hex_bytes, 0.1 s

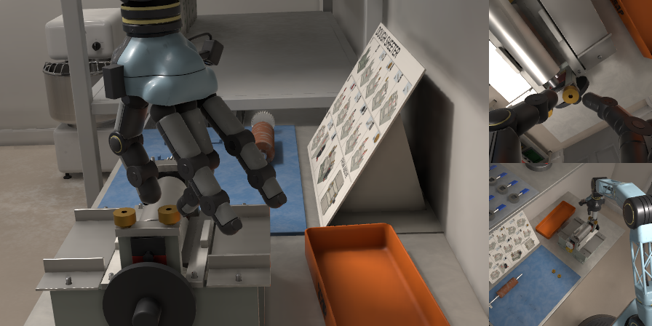R -96 294 715, 1 100 0, 77 0 -64, 32, tips 0 -29 176, 30 124 157, 0 26 178, -30 116 165. Camera 503, -1 35 94, 100 4 0

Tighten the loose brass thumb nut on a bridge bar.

8008008008068015C2C9E800800800800800800800800800800800800
